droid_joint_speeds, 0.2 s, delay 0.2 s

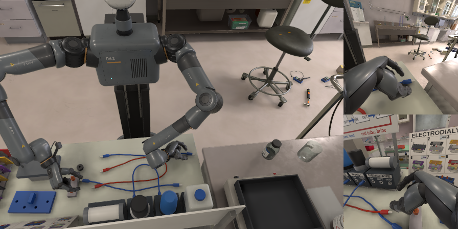R joints 77 84 -126 97 -119 -22 -98, 490 -265 953, 6 67 -74, 100 -9 0, 19, tips 26 20 124, 26 72 125, 6 40 65, -13 38 59. L joints 74 37 -112 98 99 -96 -99, 374 246 901, 9 66 -74, 99 -15 -2, 19, tips 25 -21 124, 26 -72 125, 6 -40 65, -13 -38 59. Torso joints 794. Base. Camera 918 36 1937, -61 14 -78, 15 99 6

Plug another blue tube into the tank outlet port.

[0.00, 0.00, 0.00, 0.00, 0.00, 0.00, 0.00, 0.80, 0.000, 0.000, 0.000, 0.000, 0.000, 0.000, 0.000, 0.000, 0.000, 0.000, 0.000, 0.000, 0.03, 0.04, -0.11, 0.07, 0.00, 0.10, 0.01, 0.80, 0.000, 0.000, 0.000, 0.000, 0.000, 0.000, 0.000, 0.000, 0.000, 0.000, 0.000, 0.000, 0.000, 0.000, 0.000, 0.00]
